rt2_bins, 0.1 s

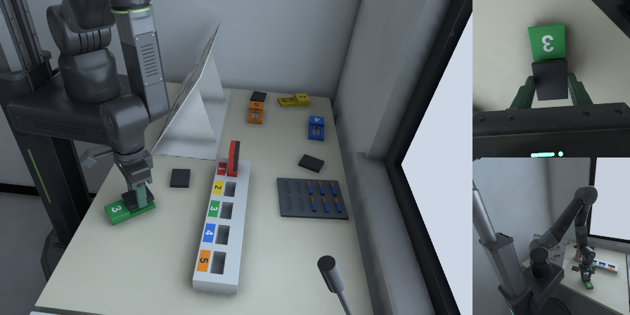R 278 -253 43, 0 0 -100, -71 70 0, 49. Base. Camera 593 -806 675, -11 76 -64, 98 19 5

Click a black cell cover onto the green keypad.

0 128 128 125 128 128 128 164 128 128 128
